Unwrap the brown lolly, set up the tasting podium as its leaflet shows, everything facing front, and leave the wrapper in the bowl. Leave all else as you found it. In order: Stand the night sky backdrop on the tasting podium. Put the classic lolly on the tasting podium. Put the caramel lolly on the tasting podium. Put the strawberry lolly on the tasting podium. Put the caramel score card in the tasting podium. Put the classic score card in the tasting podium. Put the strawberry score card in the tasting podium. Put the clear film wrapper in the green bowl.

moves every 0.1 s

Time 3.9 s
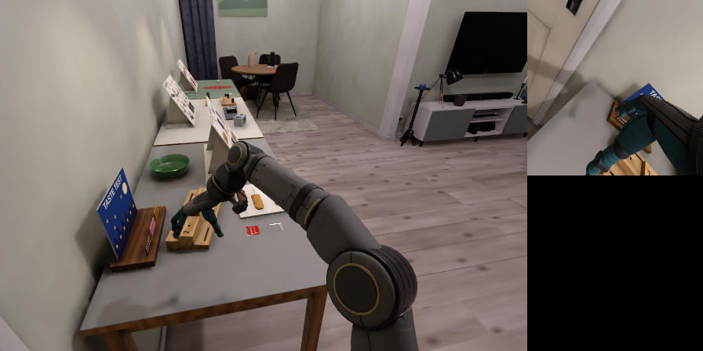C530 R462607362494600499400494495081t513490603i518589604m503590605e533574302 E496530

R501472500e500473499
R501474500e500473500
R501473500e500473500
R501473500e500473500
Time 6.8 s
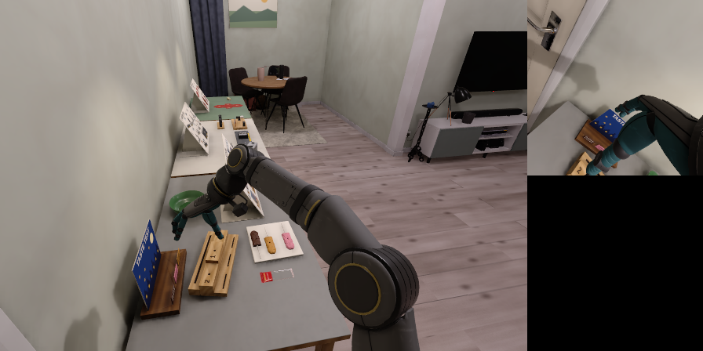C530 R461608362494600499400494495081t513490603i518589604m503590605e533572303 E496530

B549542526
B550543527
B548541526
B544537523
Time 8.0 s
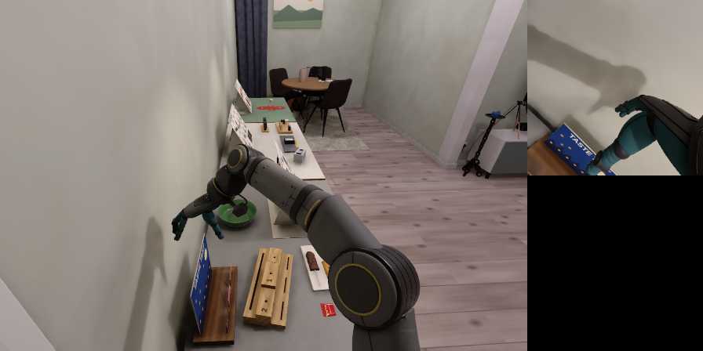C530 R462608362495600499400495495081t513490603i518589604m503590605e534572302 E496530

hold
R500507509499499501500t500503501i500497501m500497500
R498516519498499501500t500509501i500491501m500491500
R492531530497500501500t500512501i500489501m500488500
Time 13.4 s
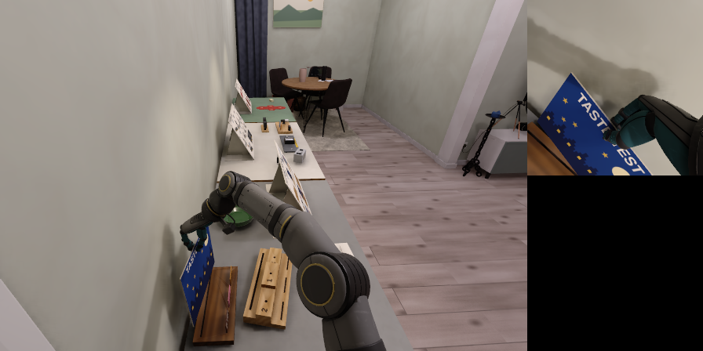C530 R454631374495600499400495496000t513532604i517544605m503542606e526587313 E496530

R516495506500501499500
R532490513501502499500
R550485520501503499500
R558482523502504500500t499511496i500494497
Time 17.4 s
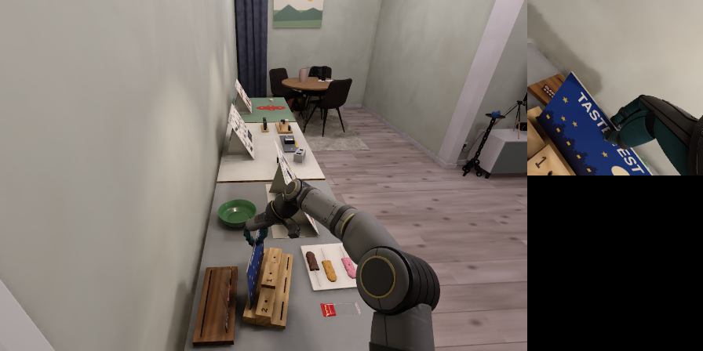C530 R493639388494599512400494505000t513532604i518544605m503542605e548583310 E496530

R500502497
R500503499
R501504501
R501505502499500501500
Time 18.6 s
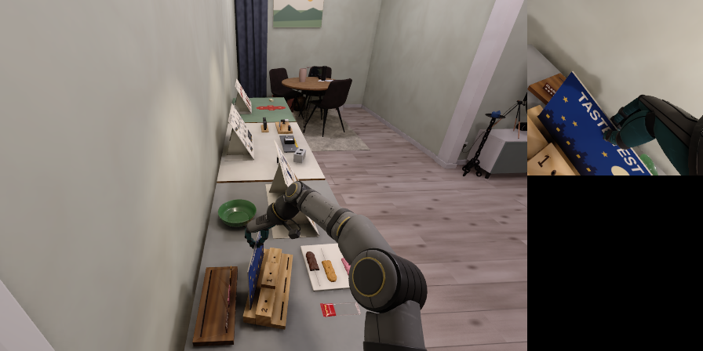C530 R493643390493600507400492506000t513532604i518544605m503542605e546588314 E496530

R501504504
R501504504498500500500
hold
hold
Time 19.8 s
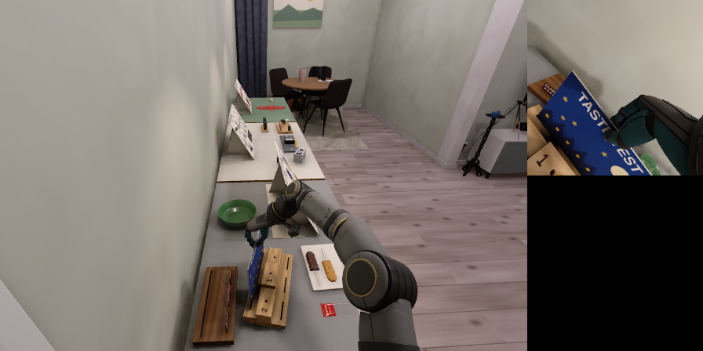C530 R493644391493600504400492506000t513532604i518544605m503542605e545591316 E496530

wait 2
Rt500508498i499496499
Rt500503499i500499499m500498499
Rt500499500i500501500m500501500
Rt500499500m500502500
Rt500498500i500502500m500502500
Rt500498500i500503500m500503500
Rt500494500i500506500m500507500
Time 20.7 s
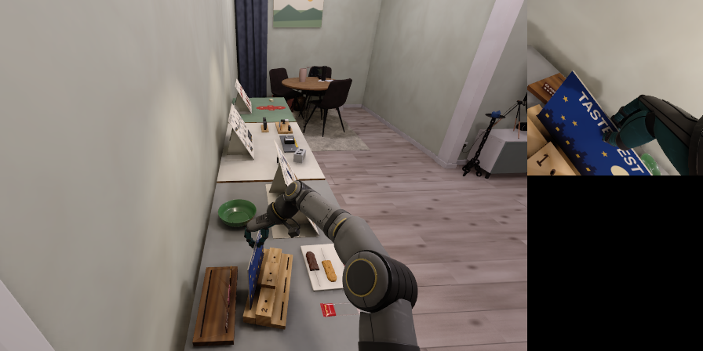C530 R493644391493600504400492506003t513530605i518546605m503545605e545591316 E496530

Rt500489500i500511501m500511500
Rt500489500i500512501m500514500
hold
Ri500505500
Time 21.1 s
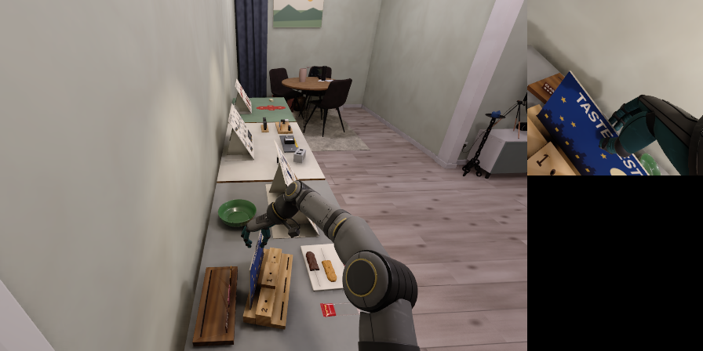C530 R493644391493600504400492506027t513519605i518558606m503558605e545591316 E496530

Rt500499500
hold
hold
R501498500
R501494500
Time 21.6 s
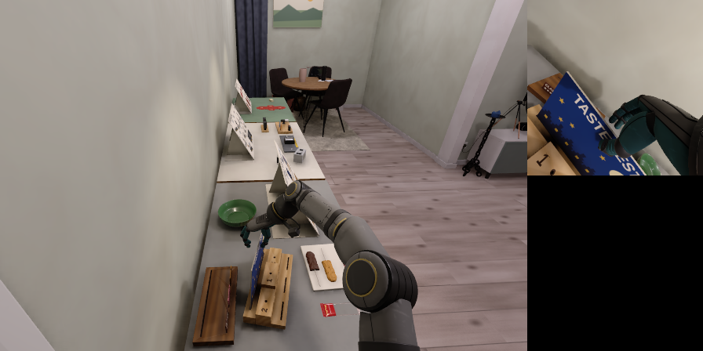C530 R494644391493600504400492506030t513518605i518560606m503560605e545591316 E496530

R501487500
R501476500
R501469500
R501474500
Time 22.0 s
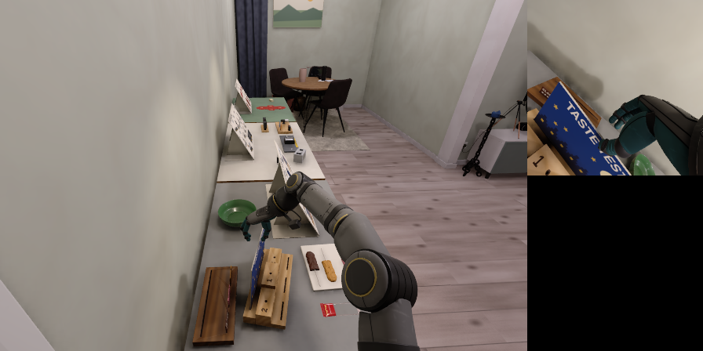C530 R494636391493600505400492506030t513518605i518560606m503560605e544589315 E496530

hold
hold
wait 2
Rt500497501i500505501m501497498
Rt500488501i498514501m501486489
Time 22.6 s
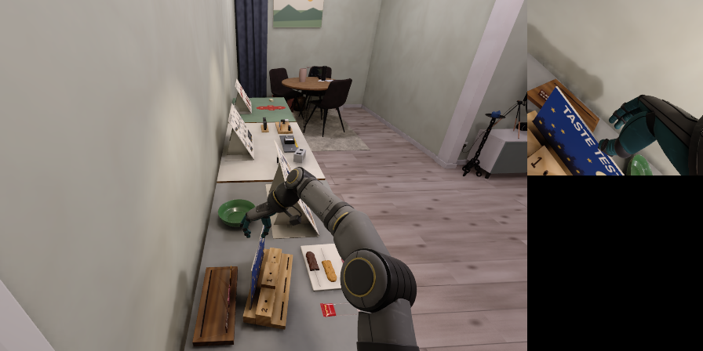C530 R494634391493600504400492506030t513518605i518561606m503560605e543589315 E496530

Rt500479500i496520500m501478474
Rt500476498i495523497m501480466
Rt500481498i497516497m501489471
hold
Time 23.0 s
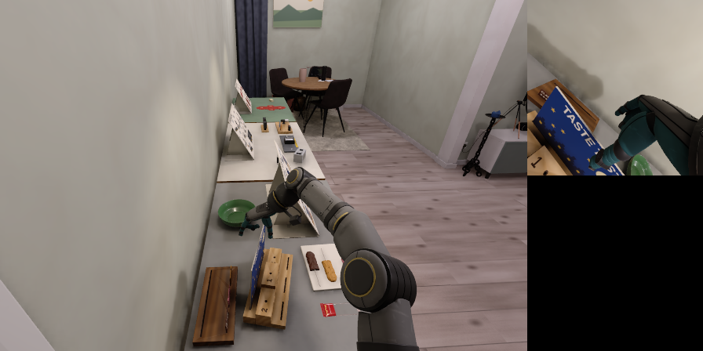C530 R494634391493600504400492506051t512497605i514583605m504537576e543589315 E496530

Rm501499493
Rm500500496
Rm500501497
hold
hold
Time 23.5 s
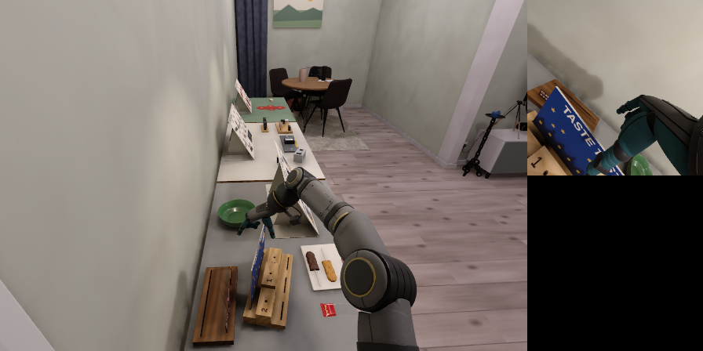C530 R494634391493600504400492506060t512490603i513588604m505537563e543589315 E496530

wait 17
R510493492498507496500
R522487483496515492500
R539480472495524487500
R550479465495529485500
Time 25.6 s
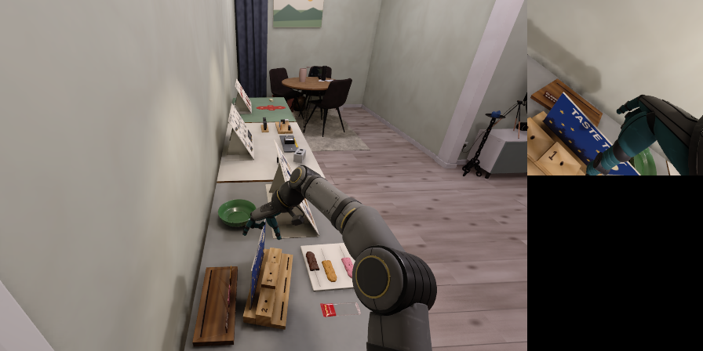C530 R500631387501600502402500520060t512490603i513588604m505537563e546580308 E496530

R555486461495532487500
R554497459496533491500
R549516456497532499500
R543532454498530506500
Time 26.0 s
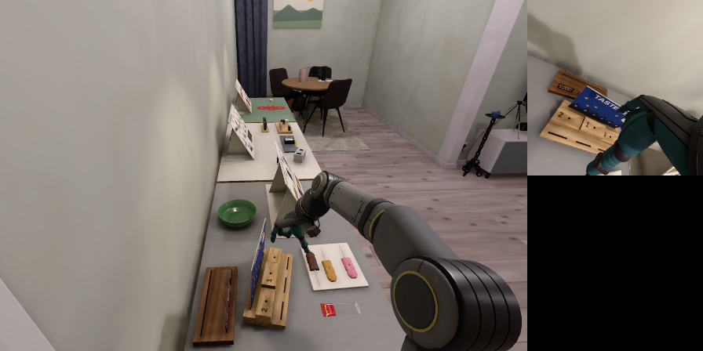C530 R518629373511599495417512555061t513490603i513588604m505537563e547563288 E496530

R539545453498529512500
R538550454498529514500
R539554458497528514500
R541556463497527513500
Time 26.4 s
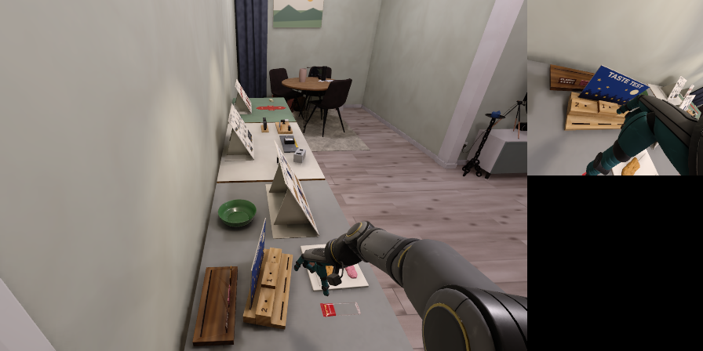C530 R531645357493599492440502580061t513490603i513588604m505537563e546558275 E496530

R542558469496526512500
R543559473495526511500
R540560477495526511500
R535558481495524511500
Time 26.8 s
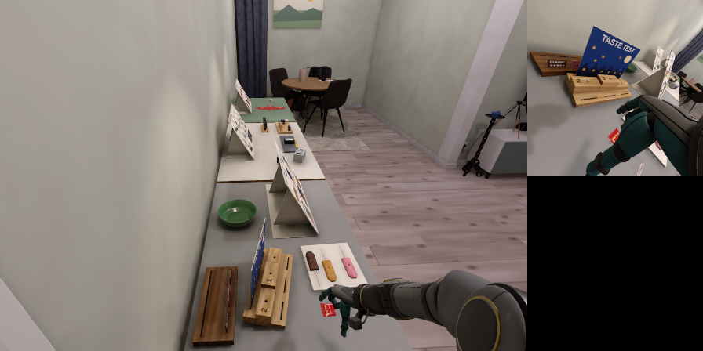C530 R545665347477597492467500594061t513490603i513588604m505537563e557561277 E496530

R525549487497520509500
R515536493498515507500
R507520498499509504500
hold
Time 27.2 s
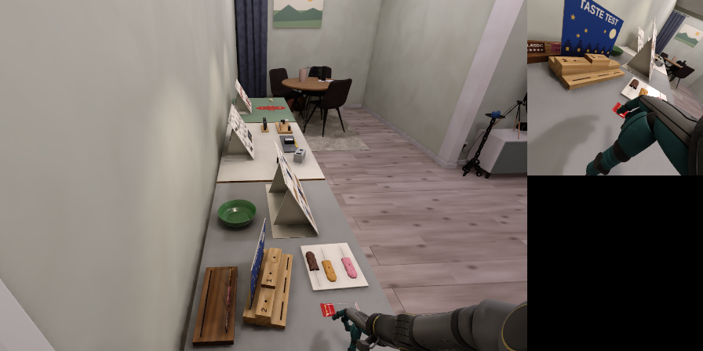C530 R551680343466594495487500599061t513490603i513588604m505537563e572570279 E496530

hold
R500500500
hold
hold
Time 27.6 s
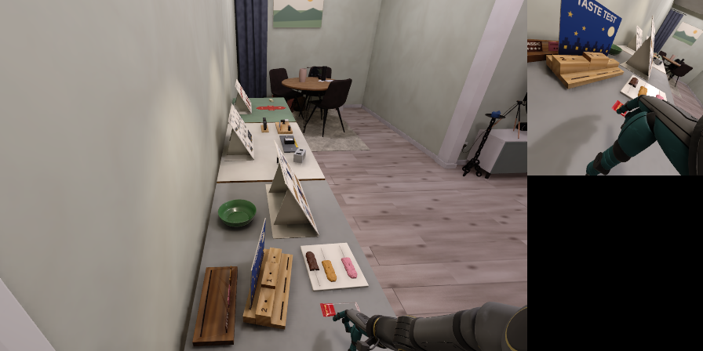C530 R551680343466594495488501599061t513490603i513588604m505537563e573571279 E496530

hold
B499497502
B498490506
B497481512
B496471519
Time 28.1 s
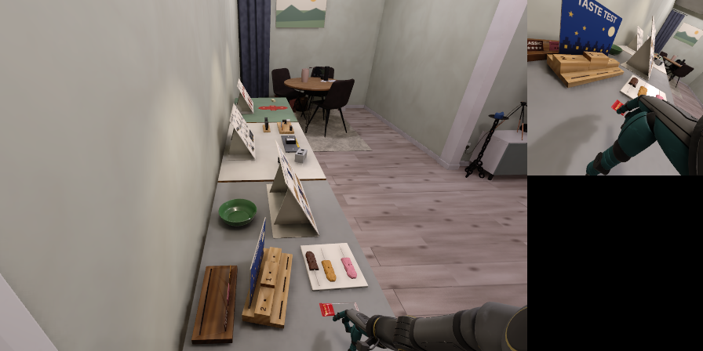C530 R551680343466594495488501599061t513490603i513588604m505537563e574570279 E496530

B494461525
B492452530
B491445535
B491439539
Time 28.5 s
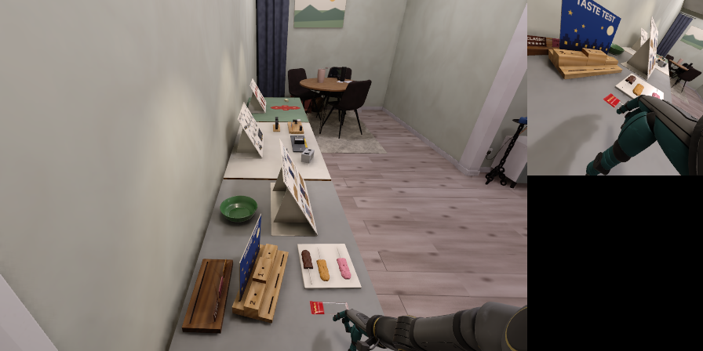C530 R551680343466594495488501599061t513490603i513588604m505537563e573570279 E496530

B491434543
B491429546
B490426547
B489425548
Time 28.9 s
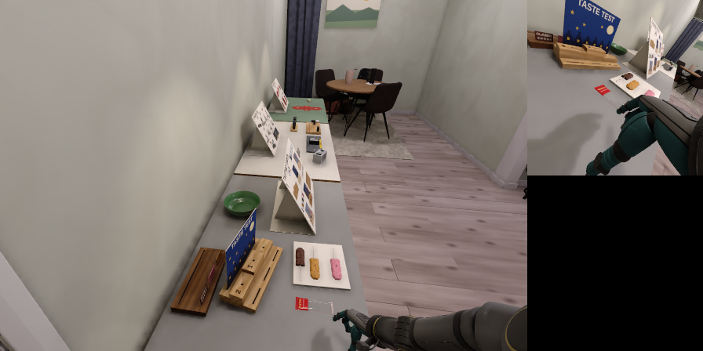C530 R551680343466594495488501599061t513490603i513588604m505537563e573570279 E496530

B489425548
B490426548
B491428546
B491432544
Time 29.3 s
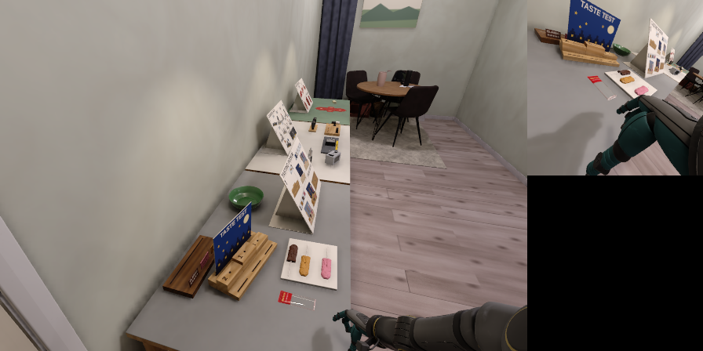C530 R551680343466594495488500599061t513490603i513588604m505537563e573571279 E496530

B491437540
B491444536
B492451531
B494459527
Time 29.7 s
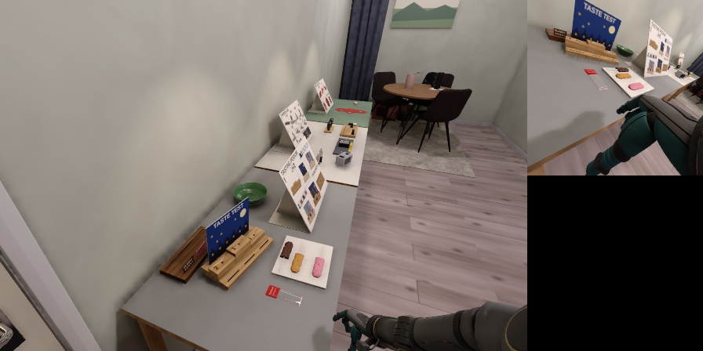C530 R551680343465594495488500599061t513490603i513588604m505537563e573571279 E496530

B495468521
B496478514
B498488508
B500494505
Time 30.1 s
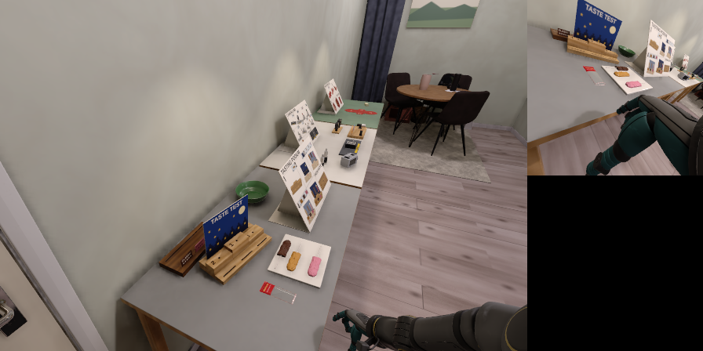C530 R551680343465594495488500599061t513490603i513588604m505537563e572571279 E496530

B502493508
B505486516
B508477527
B511469537
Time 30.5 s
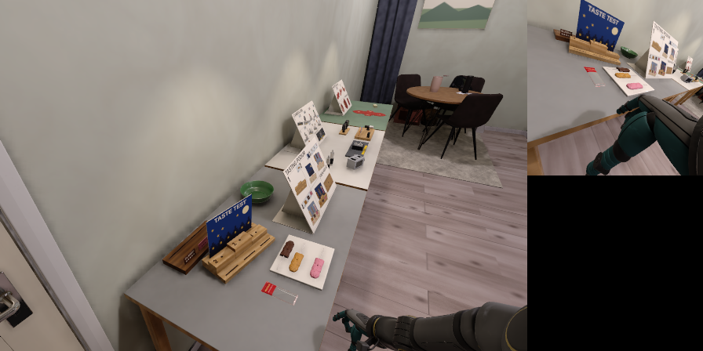C530 R551680343466594495488500599061t513490603i513588604m505537563e574570279 E496530

B514461545
R501500501 B517455553
B519448561
B522443568
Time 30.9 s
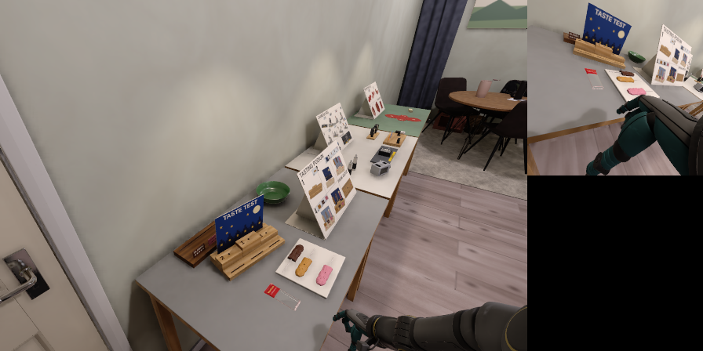C530 R551680343466594495488501599061t513490603i513588604m505537563e573570279 E496530

B524438574
B526434578
B527431582
B528429585
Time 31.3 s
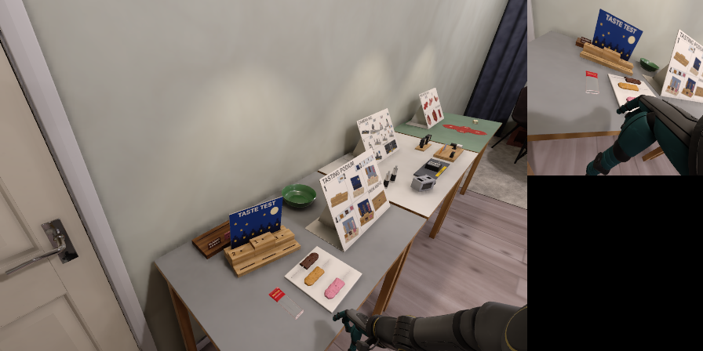C530 R551680344466594495488500599061t513490603i513588604m505537563e573571279 E496530

B529428587
B529428587
B529429585
B528430583
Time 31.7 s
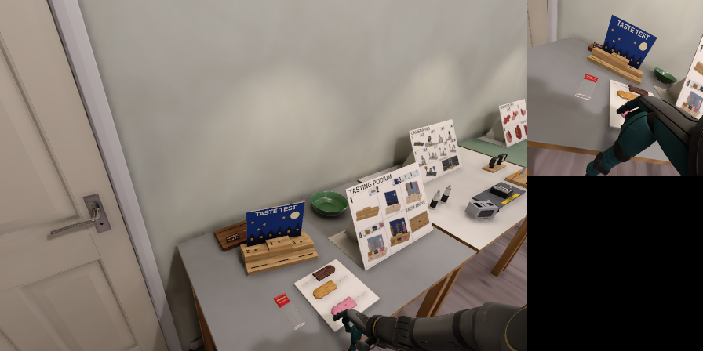C530 R551680344466594495488500599061t513490603i513588604m505537563e573571279 E496530

B527432580
B525436577
B523440572
B521445565
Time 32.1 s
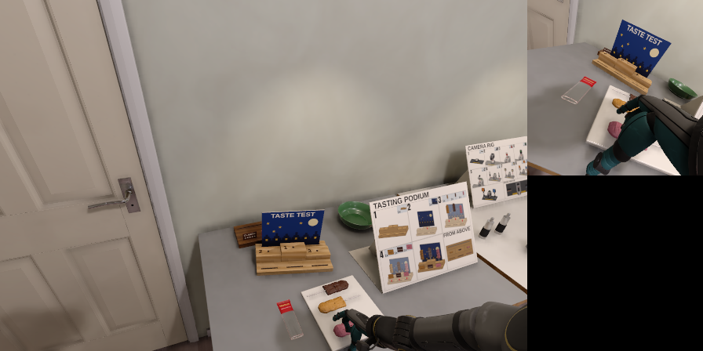C530 R551680343466594495488501599061t513490603i513588604m505537563e573571279 E496530

B518451558
B516458550
B513465542
B510472532
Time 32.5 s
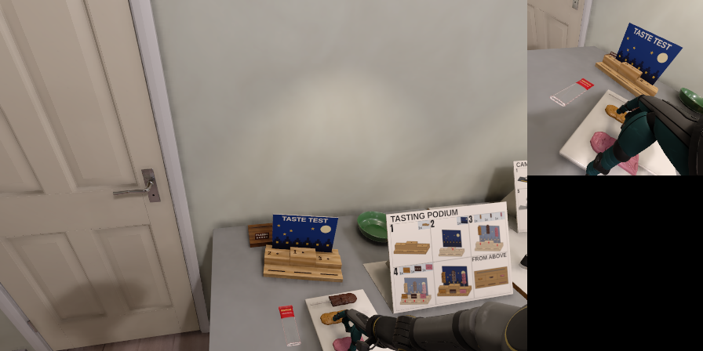C530 R551680343465594495488501599061t513490603i513588604m505537563e573571279 E496530

B506480523
B503489513
B504494505
B512491501
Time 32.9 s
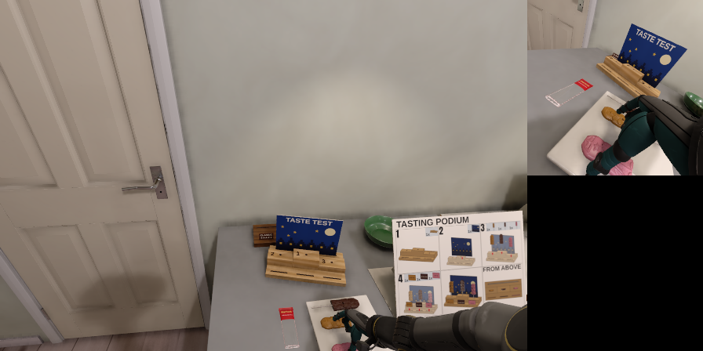C530 R551680344466594495488500599061t513490603i513588604m505537563e573571279 E496530

B525482500
B536473500
B541469500
B537472501
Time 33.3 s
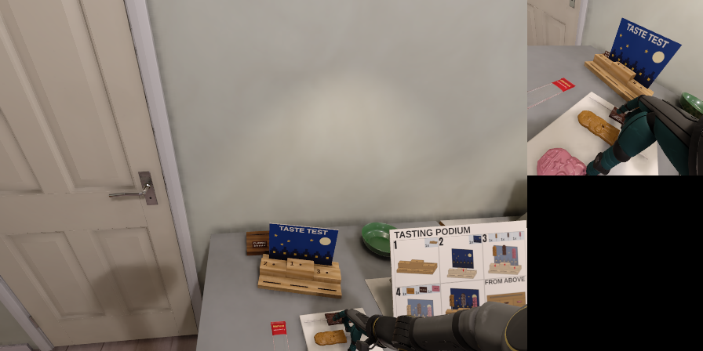C530 R551680343466594495488501599061t513490603i513588604m505537563e573571279 E496530

B527480501
B513490500
hold
hold
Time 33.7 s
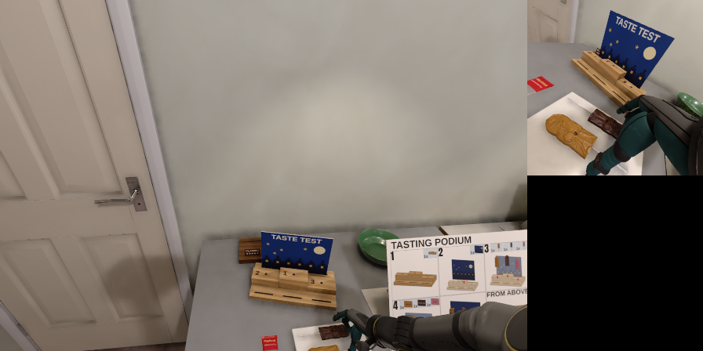C530 R551680343465594495488501599061t513490603i513588604m505537563e573571278 E496530

hold
hold
hold
E492511
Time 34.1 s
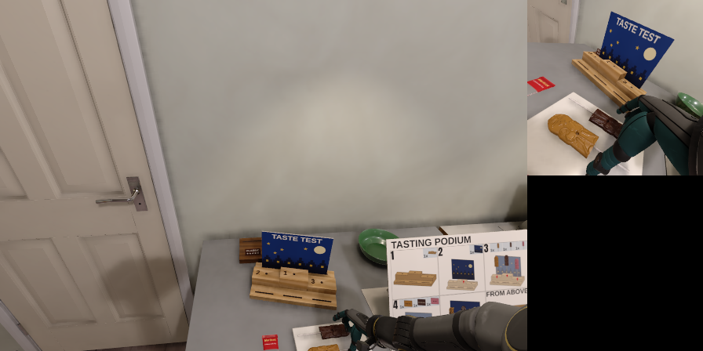C530 R551680343466594495488501599061t513490603i513588604m505537563e573571279 E496530

E474536
E450567
E434590
E432592
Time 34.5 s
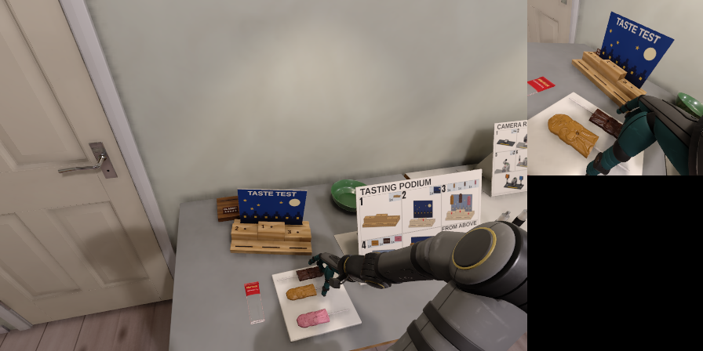C542 R533675351467594490473501596061t513490603i513588604m505537563e564566290 E488541

E448570
hold
hold
hold
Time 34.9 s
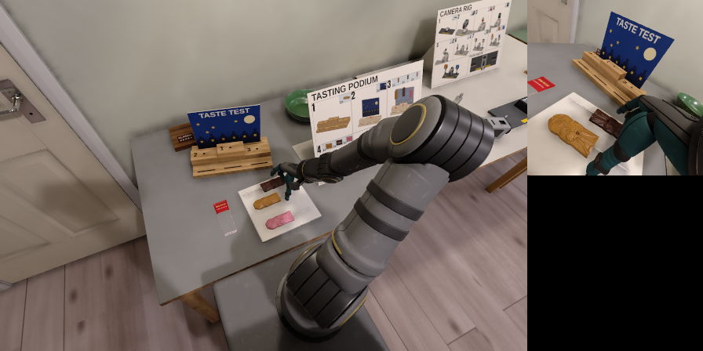C555 R511670358469594485457501590061t513490603i513588604m505537563e552561303 E477555

hold
hold
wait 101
R492494509t500508501i499492500
R484491517t500512498i499486493
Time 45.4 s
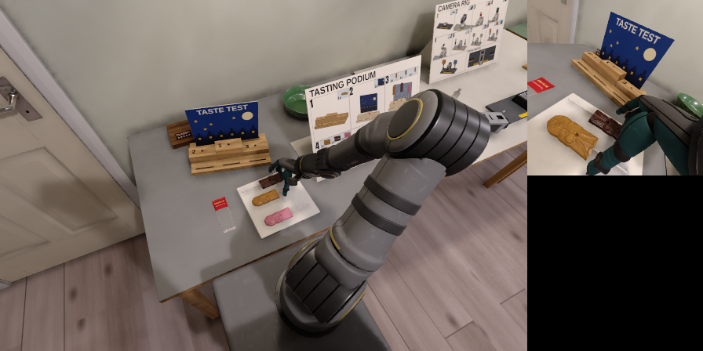C556 R509669359469594484457501590054t513493604i513584604m505537563e552560304 E477555

R481497520t500515492i500484489
R485508515t500513487i500488488
R493515508501501500500t500510489i500497494
R497515504t500503494i500497497
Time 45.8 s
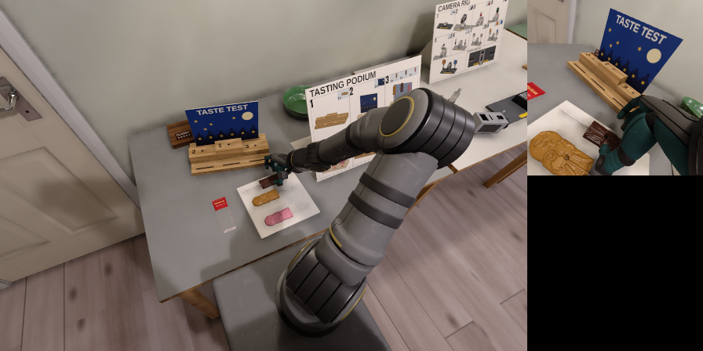C556 R505672364469594485457500590031t513509592i513569593m505537563e551563308 E477555

R499510501t500502498i500501500
R500505500500500500500t500500501i501497499m500500499
Rt500499500i500499499m500499500
Rt500500501i500500499
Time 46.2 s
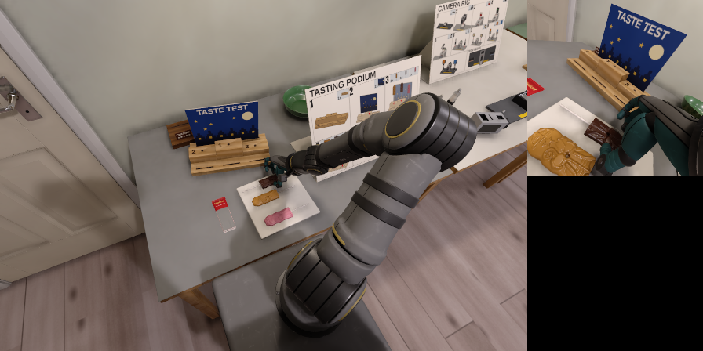C556 R505673364469594485457500590030t513509592i513568591m505536562e555566310 E477555

Rt500504498i500497499m500500499
Rt500499500i500499500m500501500
Rt500502500i501497500m500500499
Rt500499499i500501500m500500501
R500501501
R500503502t500500499
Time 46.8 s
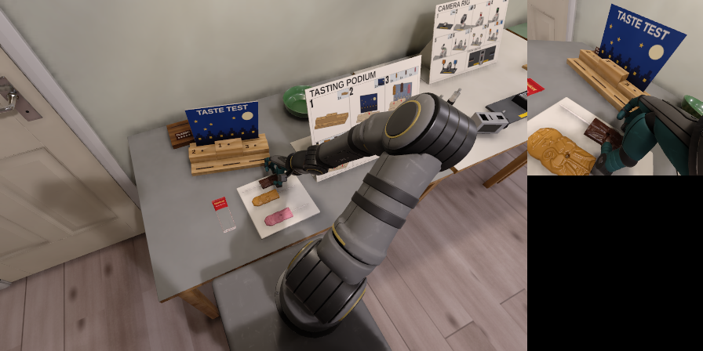C556 R505674364469594485457500590028t513511591i513567591m505537563e555566310 E477555

R500504502
R499505502
R499504502
R499505502
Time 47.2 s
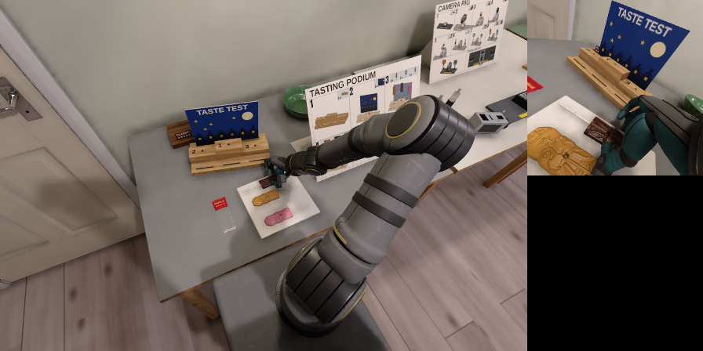C556 R504675365469594485457500590028t513511591i513567591m505537563e556568311 E477555

R500504502
R500505501
R500505500
R500505500
